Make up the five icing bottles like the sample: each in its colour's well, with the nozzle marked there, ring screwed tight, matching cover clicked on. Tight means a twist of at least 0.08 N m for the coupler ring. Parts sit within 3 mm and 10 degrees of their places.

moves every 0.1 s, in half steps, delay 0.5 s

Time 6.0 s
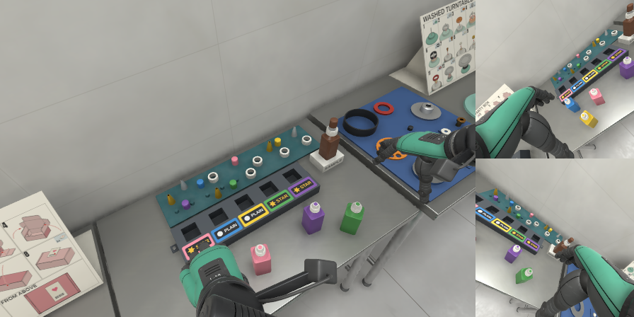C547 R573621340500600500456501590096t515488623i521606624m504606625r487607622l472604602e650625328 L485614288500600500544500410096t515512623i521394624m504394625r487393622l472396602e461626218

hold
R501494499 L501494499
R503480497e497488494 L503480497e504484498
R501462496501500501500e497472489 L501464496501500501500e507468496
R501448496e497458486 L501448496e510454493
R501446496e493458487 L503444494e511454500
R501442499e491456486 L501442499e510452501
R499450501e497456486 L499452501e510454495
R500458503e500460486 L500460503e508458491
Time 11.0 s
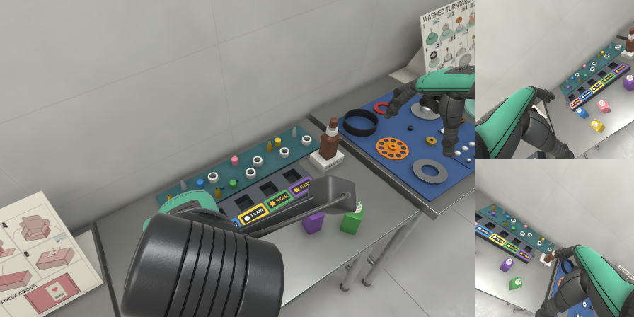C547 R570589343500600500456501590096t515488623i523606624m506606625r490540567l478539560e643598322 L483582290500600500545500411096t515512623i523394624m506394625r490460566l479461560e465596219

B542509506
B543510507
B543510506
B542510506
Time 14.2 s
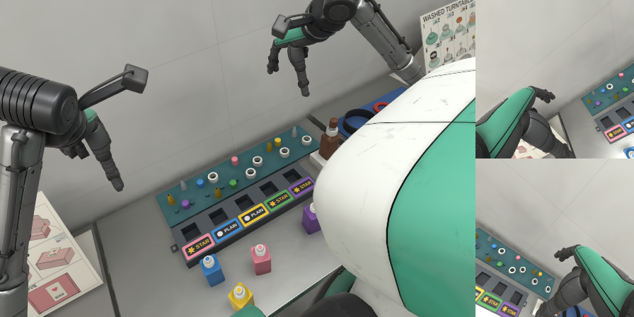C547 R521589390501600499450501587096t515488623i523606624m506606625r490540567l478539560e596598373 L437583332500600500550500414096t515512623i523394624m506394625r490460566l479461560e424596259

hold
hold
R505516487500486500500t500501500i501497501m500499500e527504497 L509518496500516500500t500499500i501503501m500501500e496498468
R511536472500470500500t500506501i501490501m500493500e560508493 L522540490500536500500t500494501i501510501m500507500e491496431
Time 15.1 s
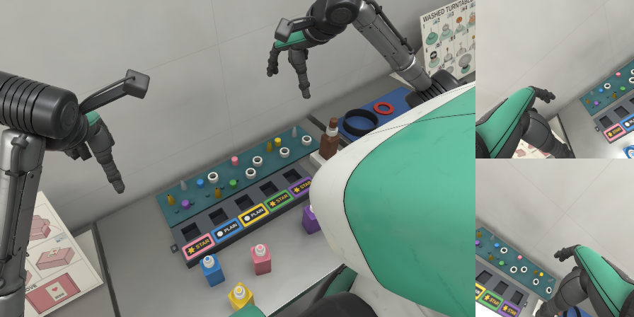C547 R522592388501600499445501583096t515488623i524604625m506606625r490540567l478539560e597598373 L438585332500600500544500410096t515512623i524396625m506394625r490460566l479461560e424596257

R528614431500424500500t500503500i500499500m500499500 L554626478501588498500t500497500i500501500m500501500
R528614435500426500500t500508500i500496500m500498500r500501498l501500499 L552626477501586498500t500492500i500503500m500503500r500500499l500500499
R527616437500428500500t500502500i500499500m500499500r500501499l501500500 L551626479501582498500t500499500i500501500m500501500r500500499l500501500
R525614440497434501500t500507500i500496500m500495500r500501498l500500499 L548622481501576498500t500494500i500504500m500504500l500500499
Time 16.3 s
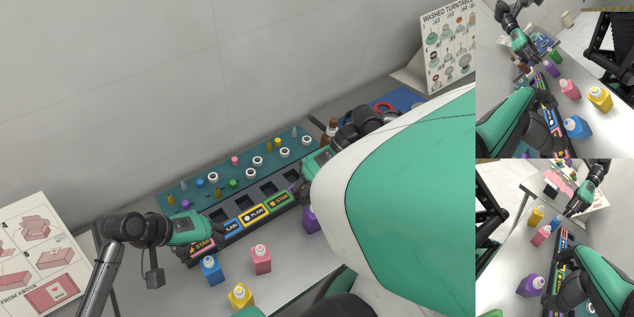C547 R536653353500600500406500466060t515509624i524584626m506584625r490540566l479539560e640612349 L466653320500600500411500455060t515490624i524415626m506415625r490460566l479461560e431615230

hold
R500498500
L499498502
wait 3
R502516501500498500500 L499516497500502500500
R502536501 L498536496
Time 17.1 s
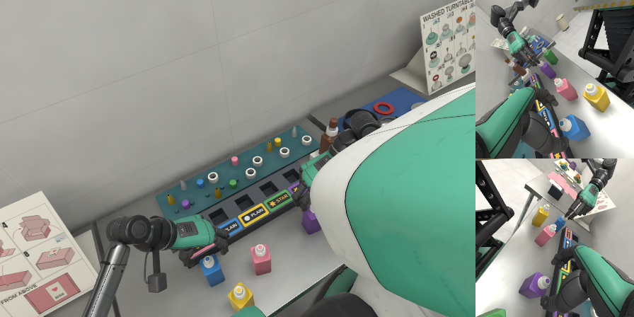C547 R537656352500600500407500464062t515508624i524585626m506585625r490540566l479539560e640613348 L467655319500600500409500458061t515491624i524415626m506415625r490460566l479461560e432617231

R502558501500498500500 L497558498
R500568500t500503500i500498500m500497500 L497568501t500497500i500502500m500503500
R501560498t500509500i500492500m500492500 L500562500t500492500i500508500m500508500
R500542500t500512500i500488500m500488500 L500544500t500488500i500512500m500512500
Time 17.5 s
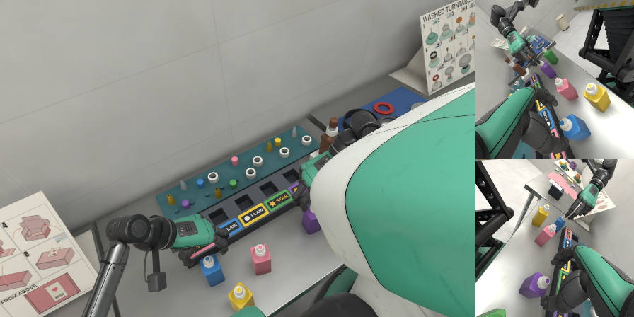C547 R537656352500600500407500464062t515508624i524585626m506585625r490540566l479539560e640613348 L467655320500600500409500458061t515491624i524415626m506415625r490460566l479461560e432617231

R500522500t500511500i500488500m500488500 L500522500t500489500i500512500m500511500
Rt500502500i500499500m500499500l500500499 Lt500498500i500501500m500501500r500500499l500500499
Rt501507499i499498499m500498499r500500498l500500498 Lt500494499i499501499m500502499r500500498l500500498
Rt501514497i499495499m500495498r500500497l501500497 Lt501487498i499504499m500505498r500500497l501500497
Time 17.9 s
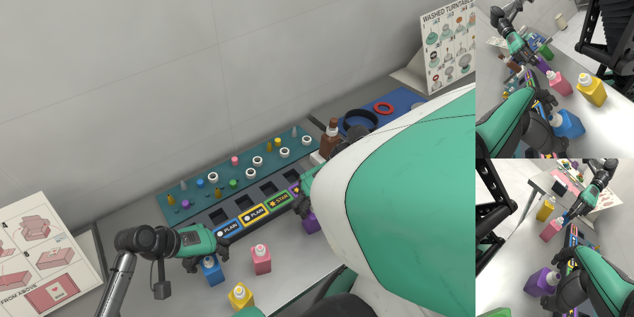C547 R537668352500600499407500463059t515510624i524584626m506584625r490540566l479539560e640616347 L466667319500600500409500459059t515490624i524416626m506417625r490460566l479461560e433620230

Rt501516497i499492499m500493498r500500497 Lt501485497i499507499m500507498r500500497
R500496500t501517497i499490499m500491498r500500497l501501497 L500494500t501484497i500510499m500510498r500500497l501499497
R500478500m500490498r500500497 L501476498r500500497
R499456506500498500500r500500497l500500498 L500456504t501484497m500510498r500500497l501500498
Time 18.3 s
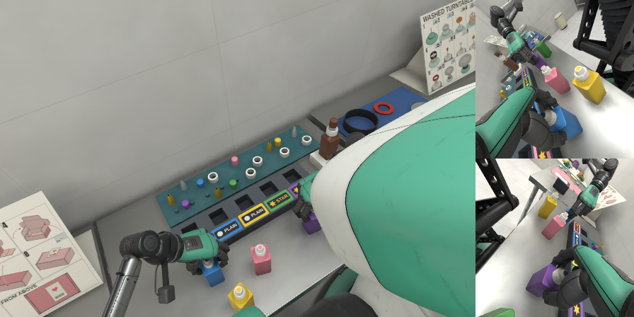C547 R537672352500600500407500463042t515518625i524575626m506575626r490540566l479539559e639618345 L466672319500600500409500459042t515482625i524424626m506424626r490460566l478461560e434622230

R492446530500496500500r500500497l500500498 L501442531r500500497l500500498
R486448561500494500500 L504442562500496500500l500500498
R478458598500492500500r500501497l500501498 L506454598500492500500t501483496r500499497l500500498
R473470623500490500500 L507470624500490500500
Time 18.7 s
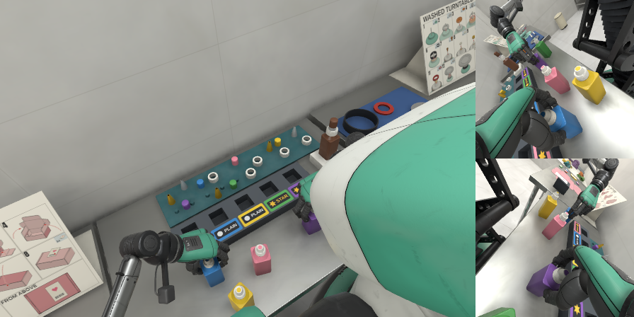C547 R537671352500600500407500463039t515520624i523574626m506574625r490540562l479540556e640618345 L466671319500600500409500459039t515480624i524425625m506425625r490460562l479460556e434622230

R471482631500488500500 L509484634500492500500l500499498
R471492624500488500500i500492498r500501498l500501498 L509496625500492500500
R478500596500490500500 L507504596502492501500r499499499
R486504565502494501500 L504510565
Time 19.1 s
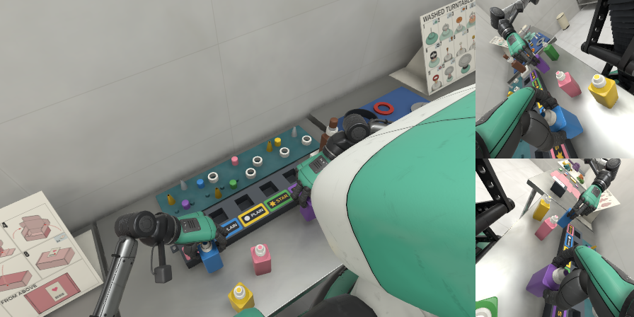C547 R535661360500600500409500460039t515519624i523574626m506573625r490540559l479540554e637618349 L467660327500600500410500457039t515480624i524426626m506426626r490460559l479460553e433623236

R493504533503496499500r499502499 L503508532
L501502510r500498499l500499499
hold
R501498498
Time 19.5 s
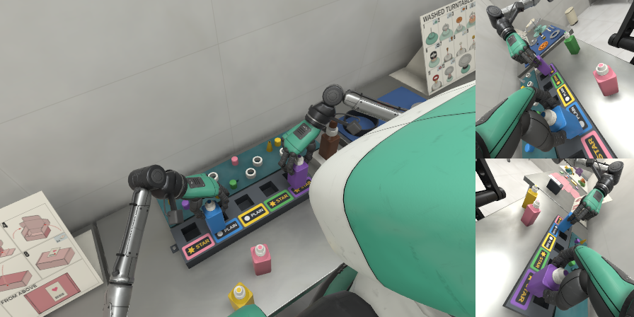C547 R529659386500600499412499452039t515519624i524573626m506573625r490541557l478541552e621622357 L468658353500600499412499452039t515480624i524426626m506426626r490459557l478459551e438628262

hold
hold
hold
hold
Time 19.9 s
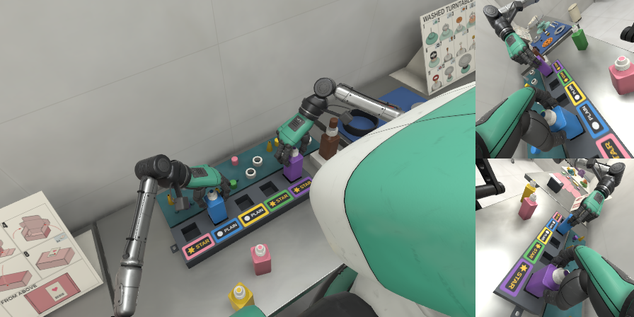C547 R528660392500600499413500450039t515519624i524573625m506573625r490543556l478542551e614622360 L468660360499600500413499451039t515480624i524426626m506426626r490458556l478459551e441628269

hold
R500500500 L500502500500498500500
R499504502 L502506501
R497512501 L502512501
R498518499 L502518501
R501524498 L500524500
R501528498 L501528498
